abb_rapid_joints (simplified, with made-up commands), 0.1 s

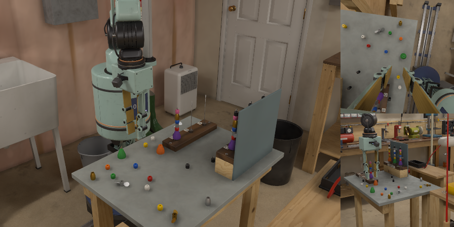R joints 36 30 128 3 23 51, 500 -338 102, 0 2 -100, -100 0 0, 44. Torso joints 147. Camera 1332 -1043 682, -62 66 -43, 73 69 1
MoveAbsJ [36.4,29.6,128.0,2.7,22.9,51.0], v10, fine, tool0;
g_MoveTo 43.5;
Set_torso [146.7];

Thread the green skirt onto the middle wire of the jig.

MoveAbsJ [38.9,31.8,127.9,0.0,20.2,51.0], v300, fine, tool0;
